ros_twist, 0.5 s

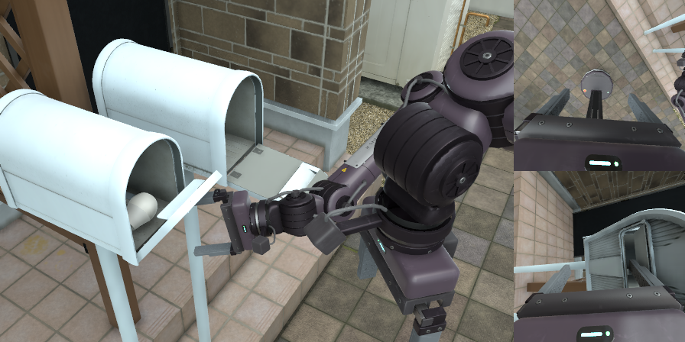R 622 -434 1116, 94 -27 -22, 18 -16 97, 110. L 446 -4 1369, 0 0 -100, 0 -100 0, 110. Camera 656 298 1835, -17 -76 -63, -98 22 0

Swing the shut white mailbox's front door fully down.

right_twist: {linear: {x: -0.110, y: 0.098, z: -0.088}, angular: {x: 0.03, y: 0.06, z: -0.11}}
right_gripper: {position: 0.110}
left_twist: {linear: {x: -0.001, y: 0.001, z: 0.000}, angular: {x: 0.00, y: 0.00, z: 0.00}}
left_gripper: {position: 0.110}
